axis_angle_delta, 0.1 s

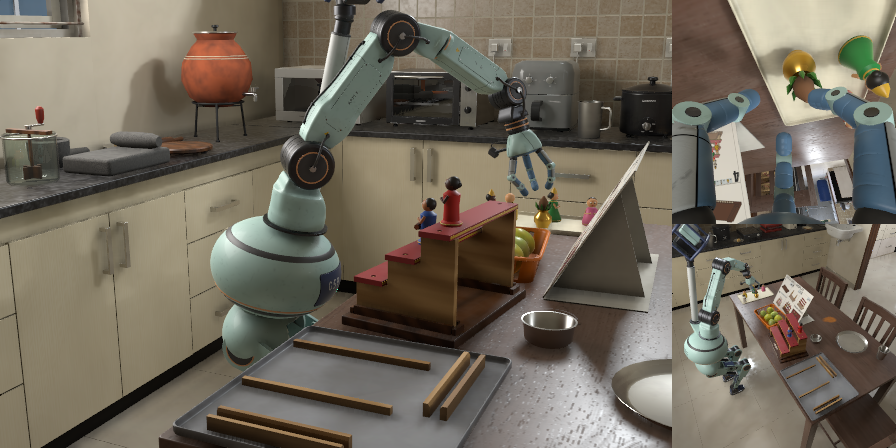R 495 274 866, 33 -2 -94, 72 66 24, 52, tips 0 -34 147, 30 17 146, -29 17 147. Base. Camera 709 -1805 1261, -34 91 -24, 94 34 -1

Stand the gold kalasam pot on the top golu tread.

position: 0.3 2.3 -0.4; rotation: 0.01 -0.56 0.83 1.6; gripper: 5.2; thumb: 0.0 0.0 0.0; index: 0.0 0.0 0.0; middle: 0.0 0.0 0.0
base: 0.0 0.0 0.0
